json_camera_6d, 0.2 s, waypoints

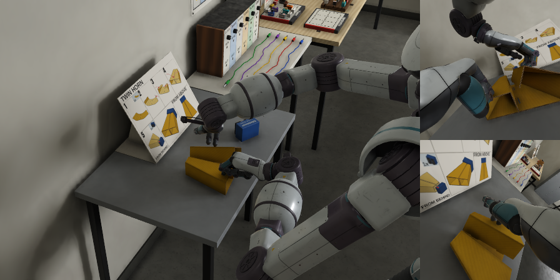R -2 42 1990, -4 87 49, 17 -48 86, 0, tips 83 118 99, 33 100 130, 7 104 137. L 59 123 1894, -58 43 69, 76 58 29, 0, tips 30 -54 100, 25 -62 154, 8 -54 93. Base. Camera 1306, 1 -80 -60
{"right": {"position": [-0.002, 0.042, 1.990], "rotation": [-0.984, -0.118, 0.131, 0.172, -0.482, 0.859], "gripper": 0.000, "thumb": [0.083, 0.118, 0.099], "index": [0.033, 0.100, 0.130], "middle": [0.007, 0.104, 0.137]}, "left": {"position": [0.059, 0.123, 1.894], "rotation": [0.276, -0.692, 0.667, 0.763, 0.579, 0.286], "gripper": 0.000, "thumb": [0.030, -0.054, 0.100], "index": [0.025, -0.062, 0.154], "middle": [0.008, -0.054, 0.093]}, "base": [0.000, 0.000, 0.000]}

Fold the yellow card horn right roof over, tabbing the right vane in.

{"right": {"position": [-0.003, 0.044, 1.991], "rotation": [-0.984, -0.120, 0.135, 0.176, -0.474, 0.862], "gripper": 0.000, "thumb": [0.083, 0.118, 0.099], "index": [0.033, 0.099, 0.129], "middle": [0.007, 0.104, 0.137]}, "left": {"position": [0.058, 0.128, 1.898], "rotation": [0.274, -0.688, 0.672, 0.767, 0.578, 0.279], "gripper": 0.000, "thumb": [0.031, -0.055, 0.100], "index": [0.026, -0.059, 0.152], "middle": [0.008, -0.054, 0.093]}, "base": [0.001, -0.001, -0.001]}
